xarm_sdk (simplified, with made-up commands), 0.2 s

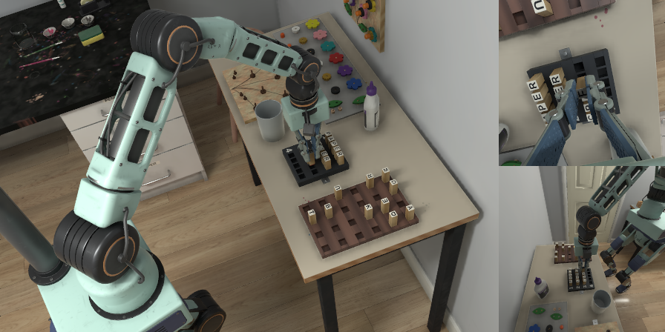R 557 138 80, -1 0 -100, -96 26 1, 13. Base. Camera 95 -621 1126, 23 60 -76, 83 -54 -17
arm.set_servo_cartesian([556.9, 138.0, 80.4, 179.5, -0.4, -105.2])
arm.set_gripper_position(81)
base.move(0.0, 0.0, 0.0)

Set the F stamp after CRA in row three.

arm.set_servo_cartesian([556.6, 138.0, 74.4, 180.0, -0.4, -105.5])
arm.set_gripper_position(45)
base.move(-0.1, 0.0, 0.0)
